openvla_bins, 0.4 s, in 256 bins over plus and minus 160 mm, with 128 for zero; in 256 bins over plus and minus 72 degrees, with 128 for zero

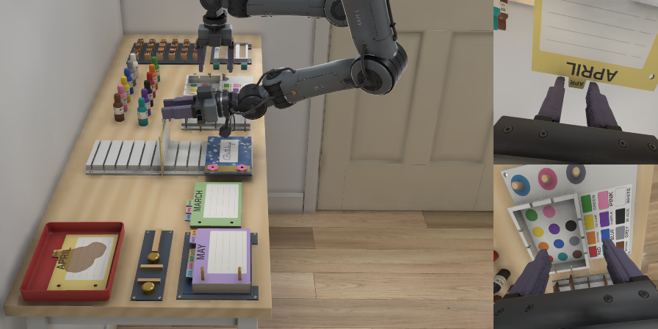R -90 -286 1908, -1 86 50, 100 1 0, 75. L -193 -136 1592, -99 8 6, -1 53 -85, 33. Base. Camera 872, 1 -84 -54

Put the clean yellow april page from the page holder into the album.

128 128 128 128 128 128 205 128 128 128 128 128 128 0 128 128 128
